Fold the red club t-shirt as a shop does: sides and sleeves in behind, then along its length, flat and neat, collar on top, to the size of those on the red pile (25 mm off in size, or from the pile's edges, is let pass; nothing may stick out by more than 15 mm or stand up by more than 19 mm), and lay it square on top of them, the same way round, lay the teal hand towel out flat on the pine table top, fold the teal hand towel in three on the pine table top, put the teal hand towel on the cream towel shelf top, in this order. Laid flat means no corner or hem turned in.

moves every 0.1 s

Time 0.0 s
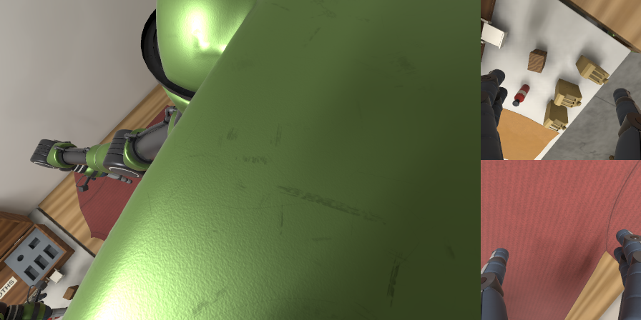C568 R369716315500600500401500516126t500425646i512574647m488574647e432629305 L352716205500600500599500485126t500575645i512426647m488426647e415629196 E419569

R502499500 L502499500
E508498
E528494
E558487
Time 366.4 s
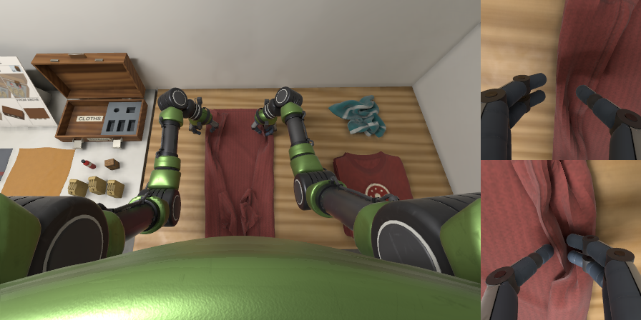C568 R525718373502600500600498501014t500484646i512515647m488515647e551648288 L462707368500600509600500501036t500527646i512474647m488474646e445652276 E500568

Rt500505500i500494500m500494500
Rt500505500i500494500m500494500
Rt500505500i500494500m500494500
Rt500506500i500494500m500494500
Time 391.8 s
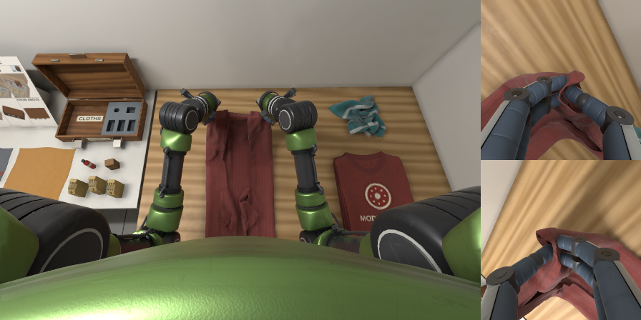C568 R523666362499593537566528431001t500484645i512503646m488503646e554656253 L473666361500593537565472571000t500513644i512499645m488500645e445656251 E500568

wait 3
R500499499
hold
hold
R500499499 B497500500
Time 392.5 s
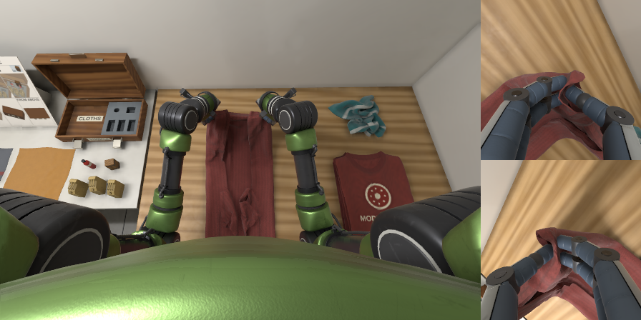C568 R523666361499593537566528431001t500484645i512503646m488503646e554656253 L473666361500593537565472571000t500513644i512499645m488500645e445656251 E500568

B487500500
B474500500
B461500500
B451500499
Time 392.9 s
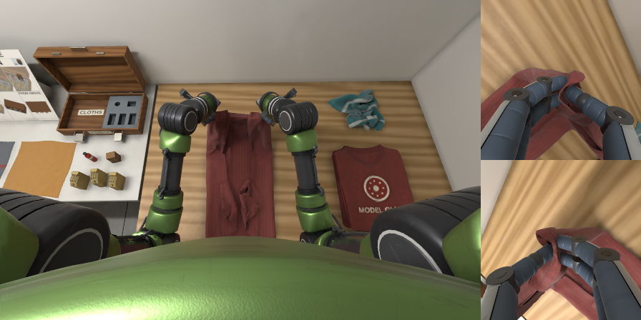C568 R523666360499593537566528431001t500484645i512503646m488503646e555656252 L473666359500593537565472571000t500513644i512499645m488500645e445656251 E500568

B443500499
B437500499
B434500500
B434500500
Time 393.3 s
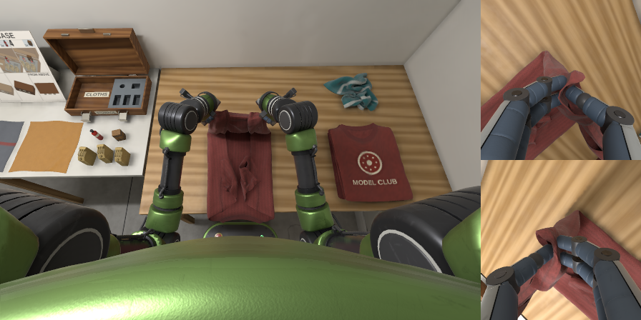C568 R523666361499593537566528431001t500484645i512503646m488503646e554656256 L472666361500593537565472571000t500513644i512499645m488500645e445656254 E500568

B437500499
B442500499
B449500499
B459500500
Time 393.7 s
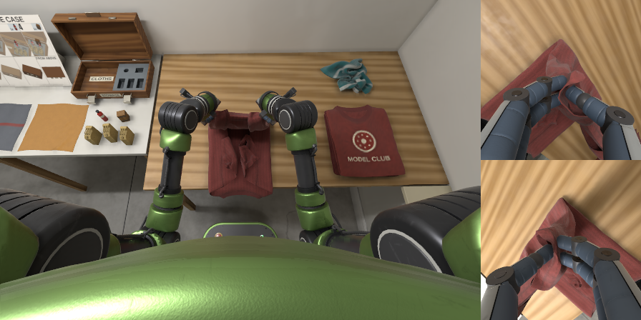C568 R523666362499593538566529431001t500484645i512503646m488503646e554656257 L472666362500593538565471571000t500513644i512499645m488500645e445656255 E500568

B471500500
B484500500
hold
hold
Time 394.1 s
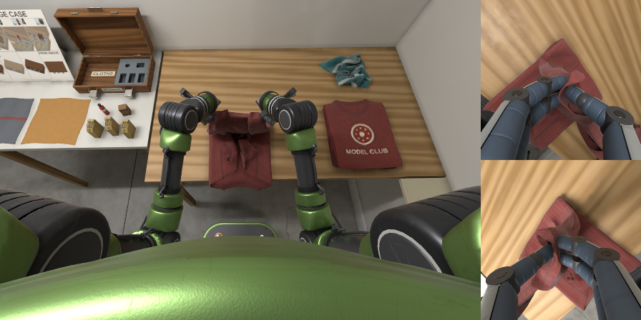C568 R523666362499593538566529431001t500484645i512503646m488503646e554656254 L473666361500593538565471571000t500513644i512499645m488500645e445656252 E500568

hold
hold
hold
hold
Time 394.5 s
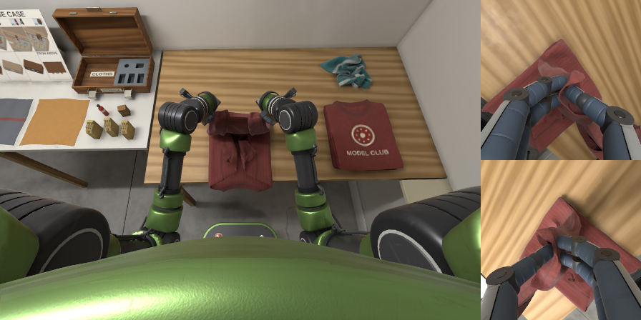C568 R523666361499593537566528431001t500484645i512503646m488503646e555656252 L473666361500593537564472571000t500513644i512499645m488500645e445656251 E500568

hold
hold
hold
hold
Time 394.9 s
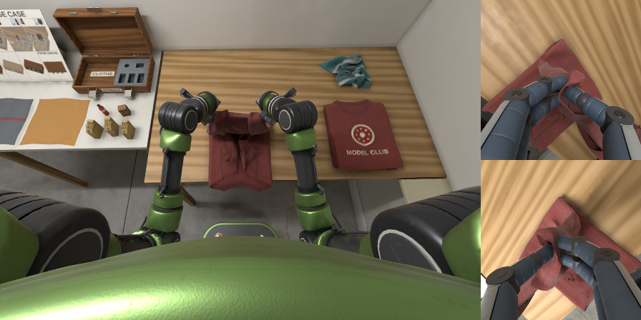C568 R523666361499593537566528431001t500484645i512503646m488503646e554656253 L473666361500593537565472571000t500513644i512499645m488500645e445656251 E500568

hold
hold
hold
hold
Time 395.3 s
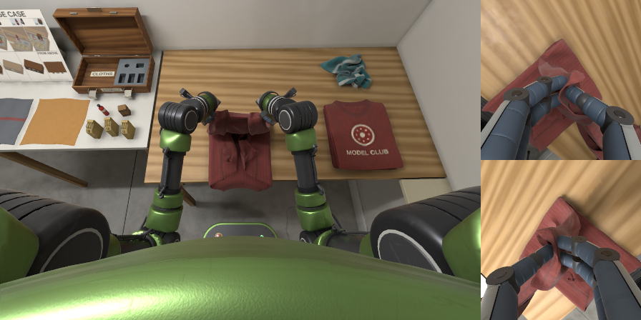C568 R523666361499593537566528431001t500484645i512503646m488503646e555656253 L473666361500593537565472571000t500513644i512499645m488500645e445656251 E500568

R500502496 L500503496
R500506492 L500506492
R500510486501499500500 L500510486501501500500
R501514481 L501513482
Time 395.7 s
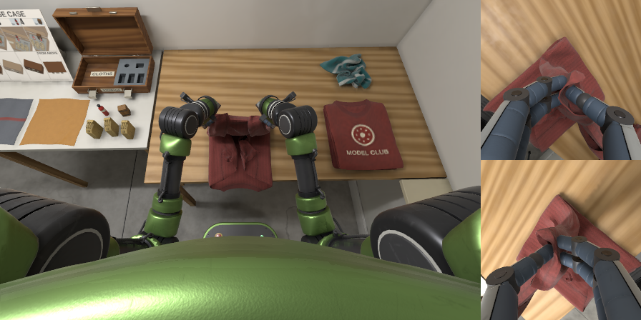C568 R523668358499593538567529431001t500484645i512503646m488503646e555656250 L473668358500593538565471571000t500513644i512499645m488500645e444656248 E500568

R501518477502498499500 L501517478502501501500
R501520476 L501520476502501501500
R501522475502498499500 L500522476502501501500
R501522476 L500522477502501501500
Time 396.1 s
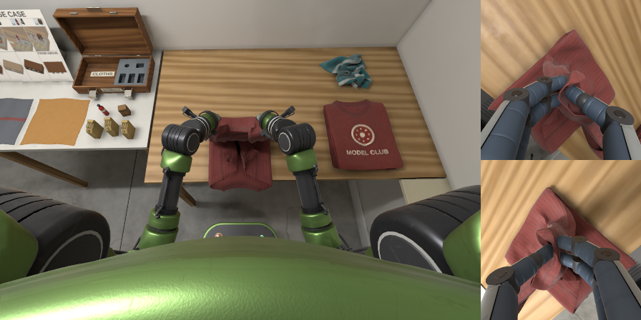C568 R523676351499592540568529433001t500484645i512503646m488503646e558656239 L473676350499592540566471569000t500513644i512499645m488500645e442656237 E500568

R501523476502498500500 L500523477502502501500
R500523477502498500500 L501523477
R501524477502498499500 L501524477502502500500
R501524477 L501524478
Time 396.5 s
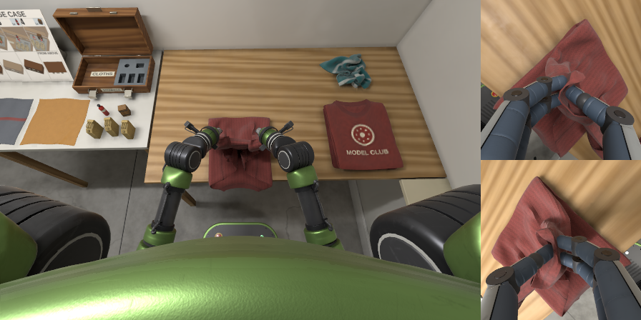C568 R524684343499591542570530435001t500484645i512503646m488503646e562653229 L473684343500591542568470567000t500513644i512499645m488500645e438653227 E500568

R501524478501498499500 L500525479502501501500
R500525479502498500500 L501524480502501501500
R501525480502498500500 L501525480502502501500
R501526480502499499500 L501525480
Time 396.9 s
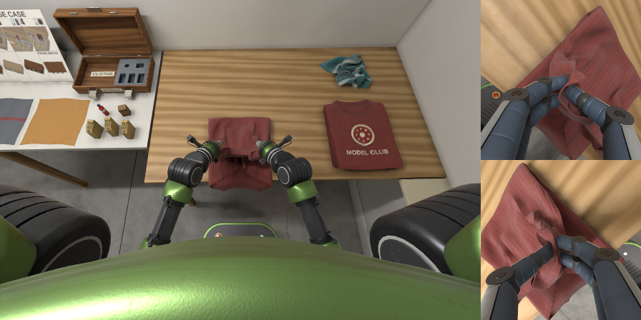C568 R524693336499590543571531437001t500484645i512503646m488503646e566651220 L473693336499590543569469565000t500513644i512499645m488500645e434651219 E500568

R501526480502499499500 L501526481501502501500
R500527481502498499500 L501526481502502501500
R501527482 L501527482
R501527482502498499500 L500528482502501500500
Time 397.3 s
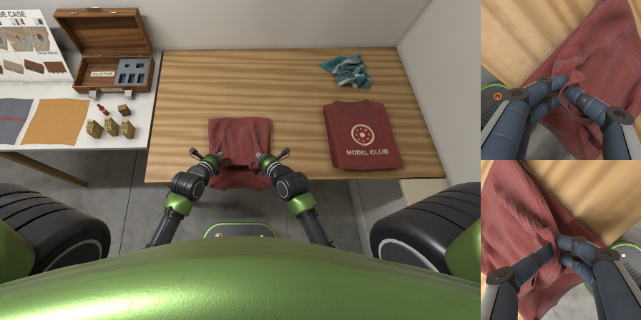C568 R524702329499589545573531439001t500484645i512503646m488503646e570648215 L474702329499589545571469563000t500513644i512499645m488500645e431648214 E500568

R501525484 L501526485502501500500
R501524485502498499500 L500524486502502501500
R500519489 L501519489
R500515491 L500514492
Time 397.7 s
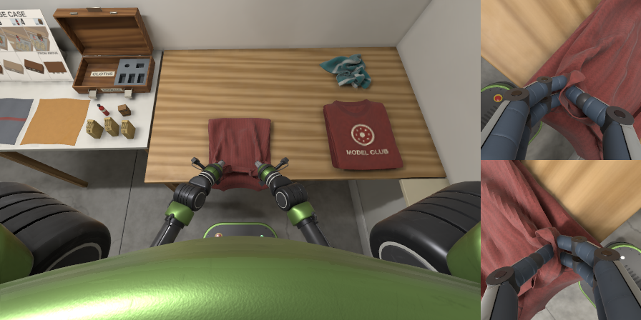C568 R525710325499588547574532441001t500484645i512503646m488503646e573646212 L474711325499588547572468562000t500513644i512499645m488500645e428646212 E500568

R500509495 L501508495
hold
hold
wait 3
L500500501
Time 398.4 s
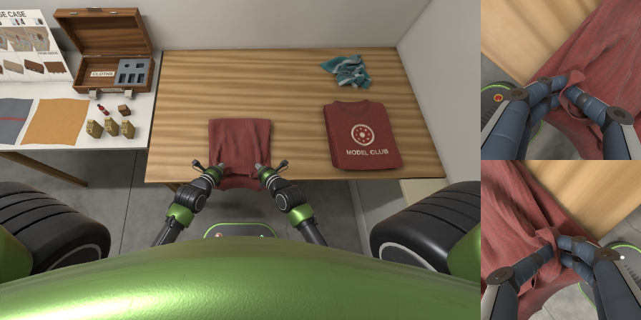C568 R525712324499588547574532441001t500484645i512503646m488503646e573646212 L474712324499588547572468562000t500513644i512499645m488500645e427646211 E500568

hold
L500500501
hold
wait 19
R501500498 L500500498
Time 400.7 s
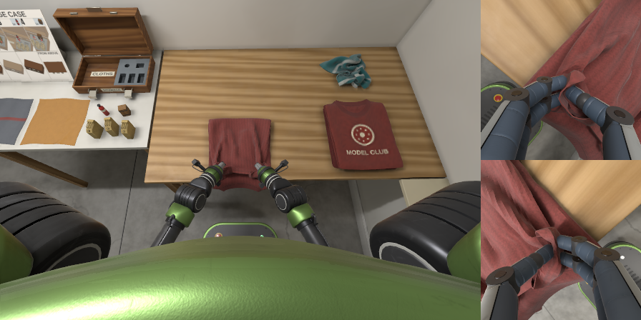C568 R525712324499588547574532441001t500484645i512503646m488503646e573646212 L474712324499588547572468562000t500513644i512499645m488500645e427646212 E500568

R501501496 L500500496
R502501493 L499501493
R502502491 L498502491
R503502490 L497503490
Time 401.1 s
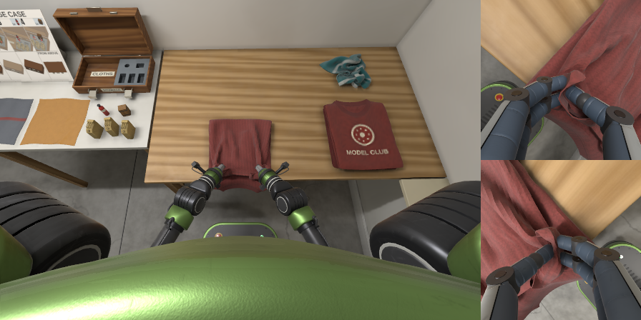C568 R525713322499588547574532441001t500484645i512503646m488503646e574645211 L474713322499588547572468562000t500513644i512499645m488500645e426646210 E500568

R503503490 L498503490
R502502491 L498502491
R502502493 L499501493
L499501496
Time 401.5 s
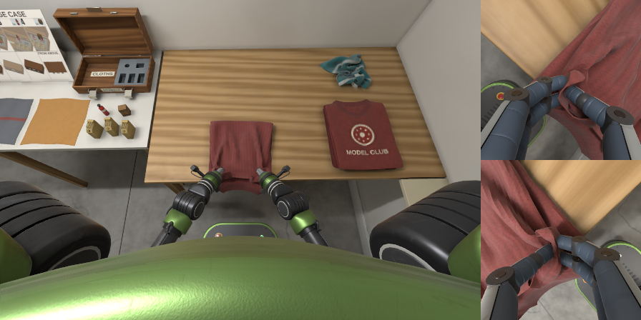C568 R526713319499588547574532441001t500484645i512503646m488503645e576644209 L473713319499588547572468561000t500513644i512499645m488500645e424644209 E500568

hold
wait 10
Rt500523488i500484491m500485492 Lt500479489i500513492m500514492
Rt500505496i500505498m500505499 Lt500498497i500493499m500493499
Rt500485500i500522501m500526501 Lt500518501i500474501m500475501
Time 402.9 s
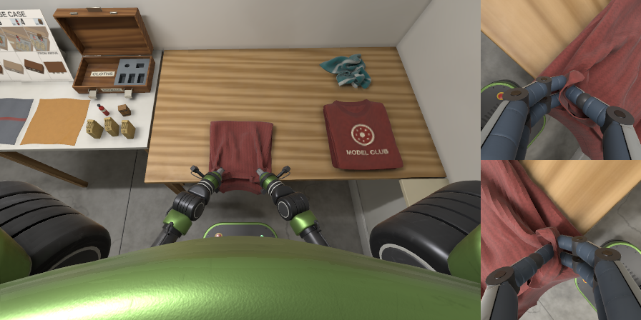C568 R526714319499588547574532441002t500484644i512504646m488504645e576644209 L473714319499588547572468562000t500512643i512497645m488498645e424644208 E500568

R500500500499500500500t500479501i500527501 L500499500499500500500t500525502i500469501m500469501
Rt500477502i500529501m500529501 Lt500525502i500471501m500470501
R500499500499500500500t500488501i500517500m500516500 L500499500499500500500t500512501i500484500m500483500
R500499500499500500500t500496500i500508500m500508500 L500500500499500500500t500503500
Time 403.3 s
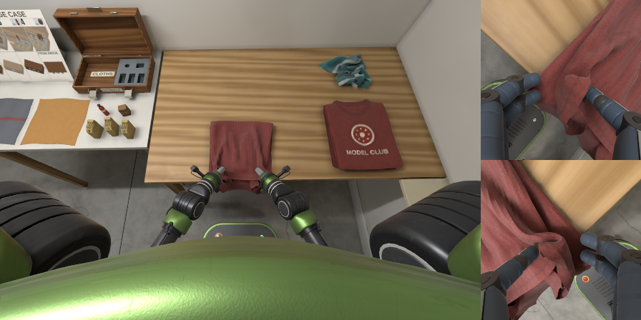C568 R526714319499589546574531441054t500463646i512534647m488534647e576644209 L473713319499589546572469562054t500537645i512466646m488466646e424644208 E500568

L500500500498500500500i500499500m500498500
R500499500498500500500t500501500
L500499499
R500497499498500500500 L500497499499500500500
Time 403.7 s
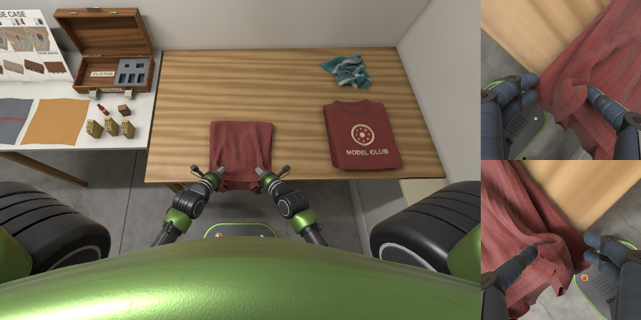C568 R526713319499590544574530440056t500463645i512536647m488536647e575644209 L473713319499590545572470562056t500537645i512464646m488464646e425644209 E500568

R500495499 L500494499498501500500
R500490498498499499500 L500490499
R501486498498498499500 L500486498498502501500
R501483497498497499500 L499483497498502501500
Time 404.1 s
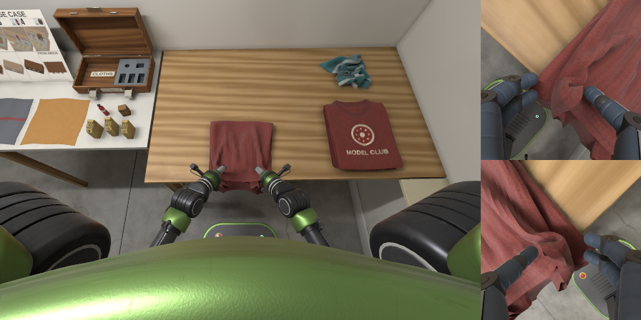C568 R526710318499591542575528440055t500463646i512536647m488536647e575644208 L473711318499590543573471562056t500537645i512465646m488464646e425644208 E500568

R501481497498497499500 L498480497498503501500
R502480496499497499500 L497480496499503502500
R503480495499496498500 L497481495499504502500
R506481493500495497500 L494482493499505503500
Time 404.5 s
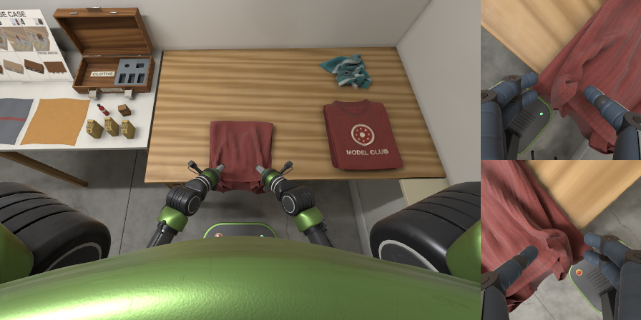C568 R527704317499591541578526443055t500463646i512536647m488536647e574642206 L472704317499591541576474560056t500537645i512465646m488464646e425643205 E500568

R508482492500493496500 L491482492499507503500
R511483491500491496500 L489482490500509504500
R511484491500491496500 L488483490500509504500
R510486492500492497500 L489486491500508504500
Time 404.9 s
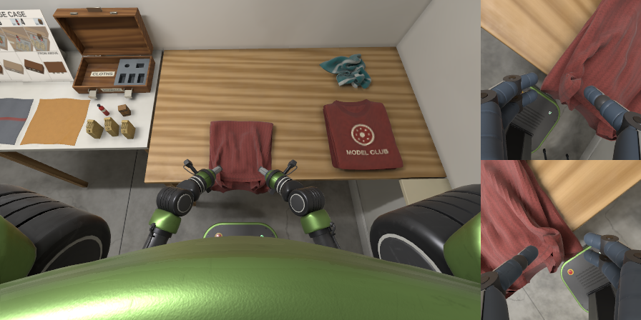C568 R530697314500591541584523451055t500463646i512536647m488536647e571640201 L469697314499591541582477552056t500537645i512465646m488464646e429640200 E500568

R508490493500494497500 L491490493500506503500
R505494496500496499500 L495494496500504502500
L498498499
L500500500500501500500
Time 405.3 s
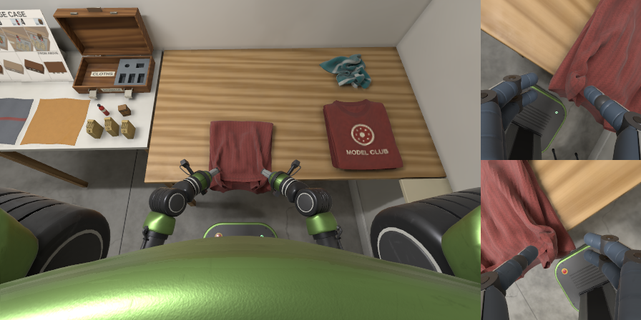C568 R533695312499591541587521456055t500463646i512536647m488536647e567639198 L466695312499591541586480547056t500537645i512465646m488464646e432639197 E500568

hold
L500500500
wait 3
R500500501
hold
hold
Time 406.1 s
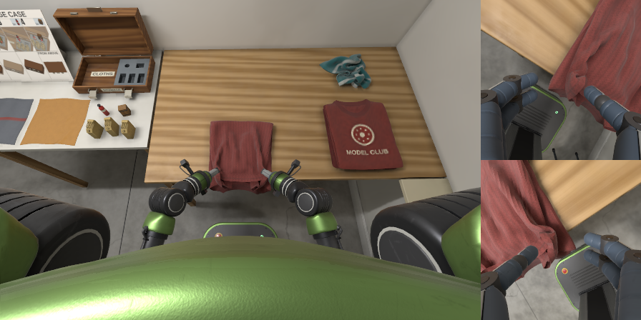C568 R533695312499591541587521456055t500463646i512536647m488536647e567639198 L466695312499591541586480547056t500537645i512465646m488464646e433639197 E500568

hold
R495501504499498499500 L498500502
R490501508498496498500 L497500503499502501500
R483502513496493497500 L494500506499503502500
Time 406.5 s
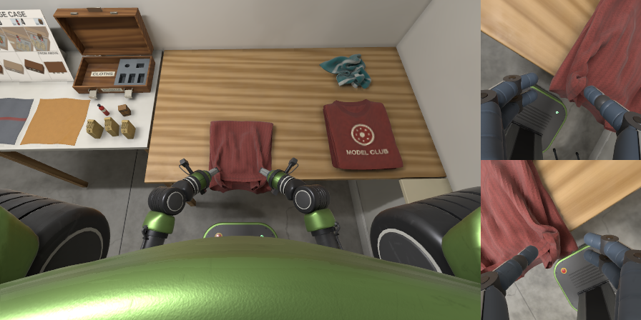C568 R530695314499592540589519458055t500463646i512536647m488536647e568640200 L466695313499591540586480546056t500537645i512465646m488464646e434639198 E500568

R478503517494491496500 L492500508499504502500
R473505520493490496500 L490500509498505502500
R471505521493489496500 L489501510498506502500
R471506520494489496500 L489501510498507503500
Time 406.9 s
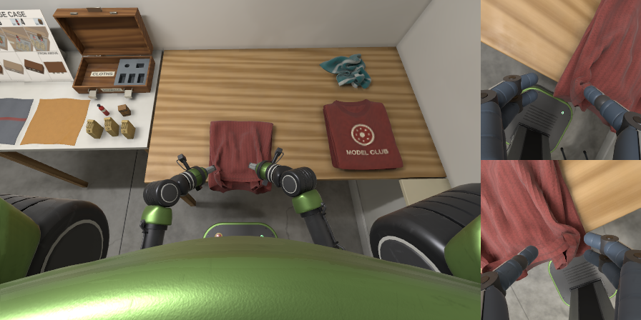C568 R521697320500595532594511468055t500463646i512536647m488536647e569648214 L462695315499592539590483541056t500537645i512465646m488464646e441642200 E500568

R472506519494489496500 L489500510499506503500
R473507517495489497500 L489500509498506503500
R475508515495490498500 L489500509498506502500
R477509513496490498500 L489500508498507502500
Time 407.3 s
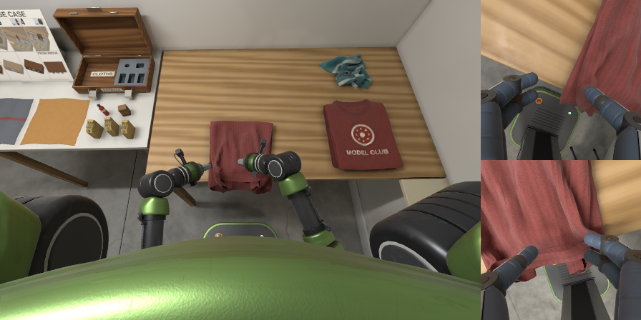C568 R512700326500596526598506480055t500463646i512536647m488536647e565653228 L458695319500593537593487534056t500537645i512465646m488464646e447645205 E500568

R479509512496491498500 L489500508499506502500
R480510511497491497500 L490500508499506503500
R480510510498492497500 L491500507499506503500
R481512509498492496500 L492500507499506503500
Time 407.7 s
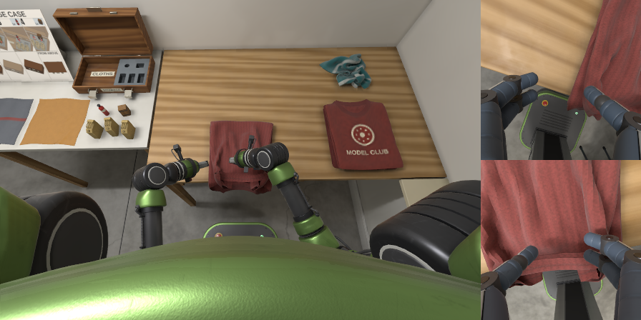C568 R505703330501597523600501490055t500463646i512536647m488536647e562655238 L455695321499593536596490527056t500537645i512465646m488464646e450648210 E500568

R482512508498493497500 L492500506499506502500
R485513506498494497500 L493500506499506502500
R489514504499495498500 L494500506499506502500
R493515502 L495500505499506503500
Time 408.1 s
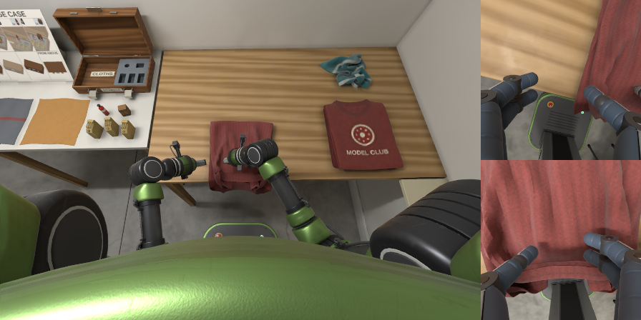C568 R500709332503598521600497498055t500463646i512536647m488536647e559656244 L453695324500594535598493520056t500537645i512465646m488464646e451650215 E500568

R496515500 L496500504499506503500
R498514499500500500500 L497500503500506503500
R499512499 L498500502500506502500
R500509497 L499500502500507502500
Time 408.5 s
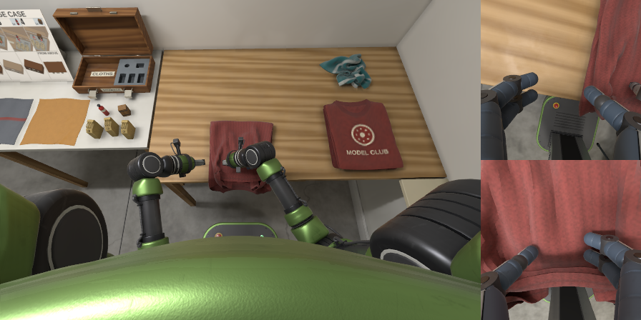C568 R499714332503598521600497498055t500463646i512536647m488536647e558656245 L451696325499594534599496512056t500537645i512465646m488464646e451651219 E500568

R500505495 L500500501500506502500
R500502491 L500500501500506502500
R500501488 L500500501500506502500
R500500484 L500500501500506502500
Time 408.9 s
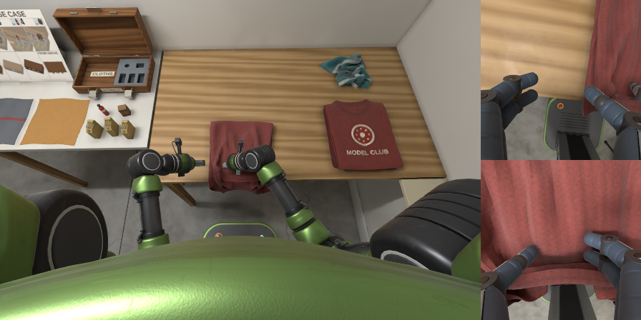C568 R499715329503598521600497498055t500463646i512536647m488536647e559656244 L451696326500594535600499505056t500537645i512465646m488464646e451652221 E500568

R501500483 L501500501500506502500
R501500483 L501500500500506503500
R500501484 L500500500500506503500
R500502484 L500500500500506502500
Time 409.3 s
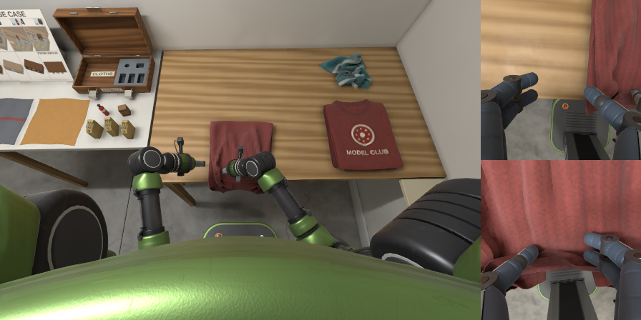C568 R499715323503598521600497498055t500463646i512536647m488536647e562655240 L451696326499594534600502497056t500537645i512465646m488464646e450652223 E500568

R500503484 L500500501501506502500
R501503484 L501500501501506502500
R501503484 L501500501501506502500
R501503484 L501500500501506502500
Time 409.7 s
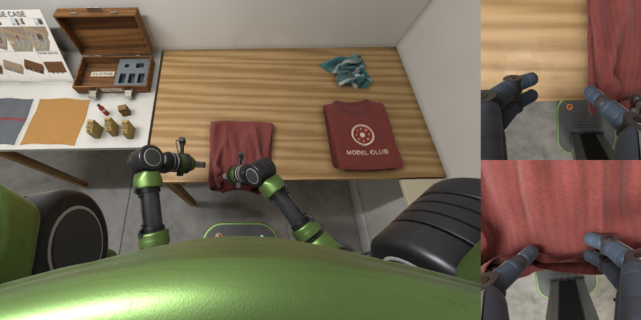C568 R499716318503598521600497498055t500463646i512536647m488536647e565655237 L451696327500593536599504490056t500537645i512465646m488464646e450653224 E500568

R500503484 L500500500501506502500
R500503484 L500500500500506503500
R500502485 L501500501501506503500
R501500486 L501500500501506503500
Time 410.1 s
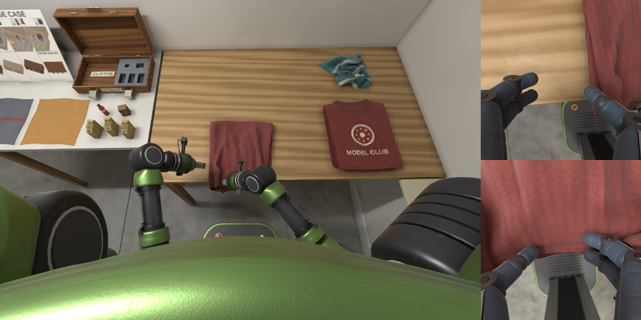C568 R499717312503598521600497498055t500463646i512536647m488536647e569654234 L452696327499593536598508483056t500537645i512465646m488464646e449653225 E500568

R501497486500499501500 L501501500501506502500
R503492486501499502500 L501500500501506502500
R505488486502498502500 L501500500501505502500
R506484489503497502500 L501500500501505502500
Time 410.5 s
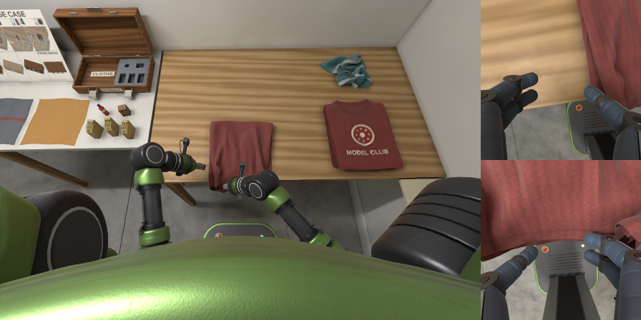C568 R500714308501597523600499500055t500463646i512536647m488536647e572653230 L452697327499593538597510476056t500537645i512465646m488464646e449653226 E500568

R508484492503497501500 L501500500501506502500
R511485495503496500500 L501500500501506503500
R515486498504494499500 L501501500502506503500
R519486500504491498500 L501501500502505503500
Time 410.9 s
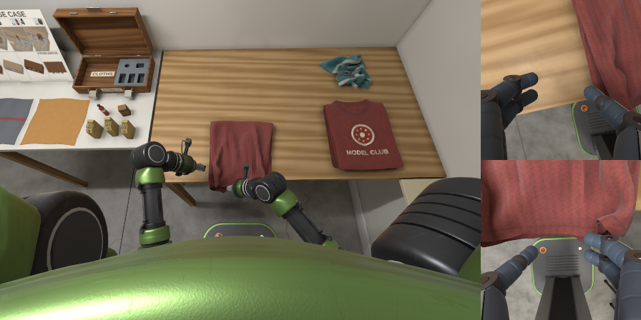C568 R504709306499596527600499506055t500463646i512536647m488536647e575651226 L452697328499592539594514469056t500537645i512465646m488464646e448653226 E500568

R524487501505489497500 L502501500502505502500
R529487502506488496500 L502500500502506502500
R534487503506486495500 L502500499501506502500
R539487506507484494500 L502500499502506503500
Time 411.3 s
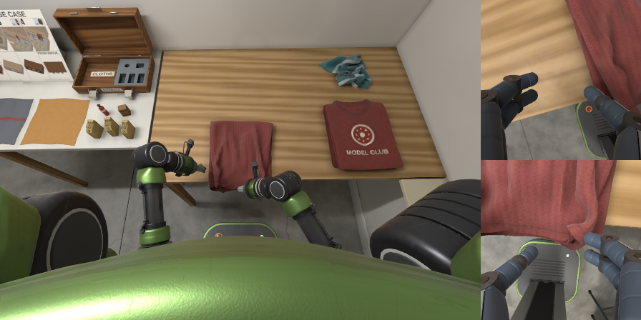C568 R515704308499594533598494521055t500463646i512536647m488536647e574649218 L453697328500591541591517463056t500537645i512465646m488464646e448653226 E500568

R543487507507483493500 L502501499502505503500
R543488509507482492500 L502501500502505502500
R541489509507483492500 L502500500502504502500
R534492509506486493500 L502500500501504502500
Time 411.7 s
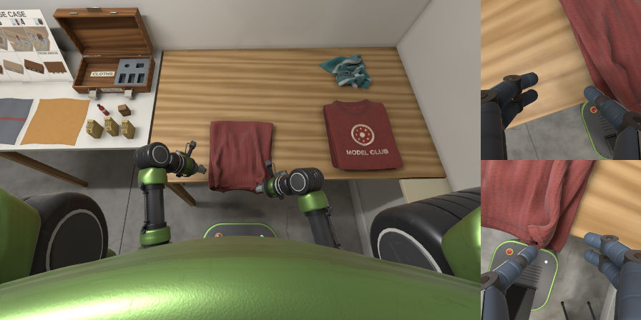C568 R530700311499591541590483540055t500463646i512536647m488536647e564647211 L453697328499590543589521458056t500537645i512465646m488464646e447653226 E500568

R527494507505489494500
R516496505 L501500499500502501500
R507498502501497498500
hold
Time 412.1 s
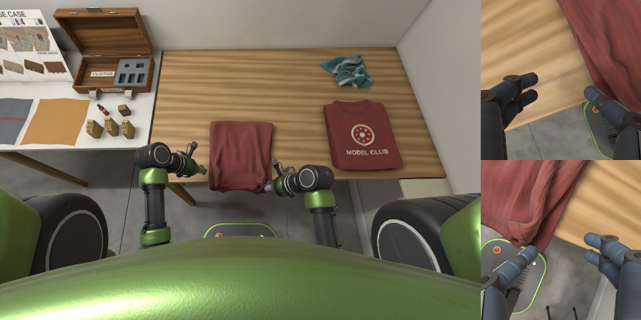C568 R535699313499590544586478546055t500463646i512536647m488536647e559647211 L454697328499590544587522456056t500537645i512465646m488464646e447653226 E500568

hold
hold
R498500502499502500500 L502500500500498499500
R496500505498504501500 L506501501499496499500
R493501508497506502500 L510502501497494498500
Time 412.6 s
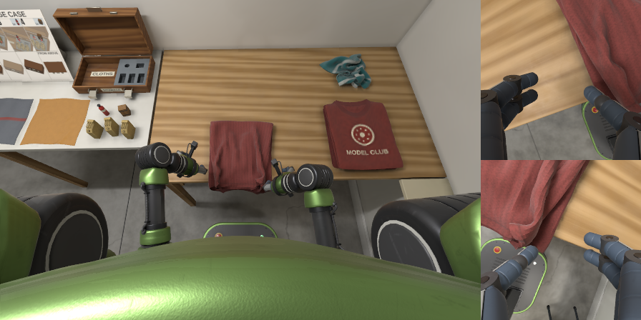C568 R534699314500590543587479545055t500463646i512536647m488536647e560648212 L455697328499590543588521458056t500537645i512465646m488464646e447653226 E500568

R491502510496508502500 L513503502495493498500
R489503512495510503500 L516504502494491497500
R488504513494511503500 L517506502494490498500
R488506513494512503500 L518507501493489498500
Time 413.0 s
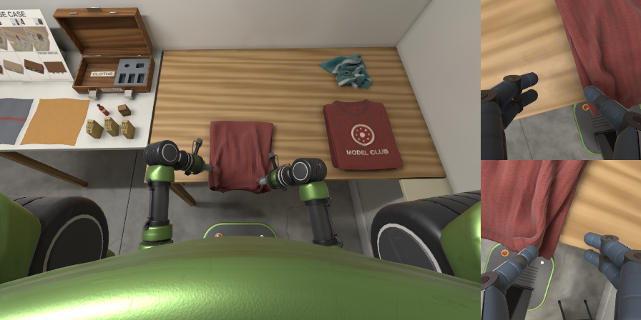C568 R531700317502593538592484536055t500463646i512536647m488536647e561650218 L460699329497593537593516466056t500537645i512465646m488464646e445654228 E500568

R488506512493512502500 L517508501493489498500
R489507510493513502500 L516507501493489498500
R489507510493513502500 L515508501493489498500
R490508508493513502500 L515509501493489498500
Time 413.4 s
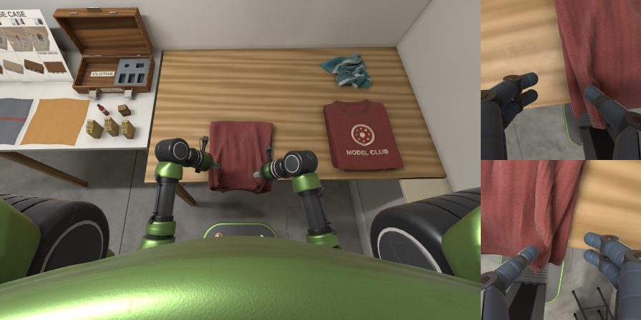C568 R527703321505596529597489522055t500463646i512536647m488536647e561653225 L465702329494596528597512478056t500537645i512465646m488464646e443655231 E500568

R490507508492514502500 L514509501493488499500
R490508507491515501500 L514510500493488499500
R490510506491516501500 L514510499492487499500
R490512505490516500500 L513512499492487500500
